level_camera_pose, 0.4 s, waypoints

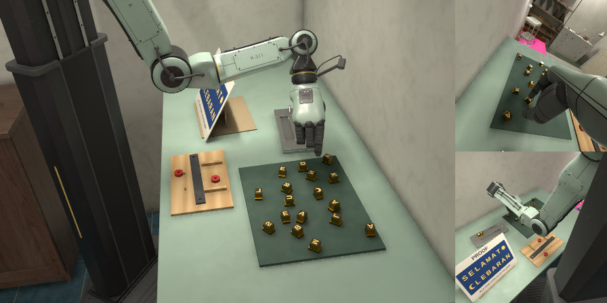R 184 668 980, 11 99 0, -15 2 -99, 14, tips 20 33 149, 21 80 150, 8 52 89, -13 48 80. Base. Camera 757, -5 56 83, 100 8 0
R546667495511599500485502401014t500500500i500500500m500500500r500500500 B500500500

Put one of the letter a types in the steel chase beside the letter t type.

R547667475512599492438502422014
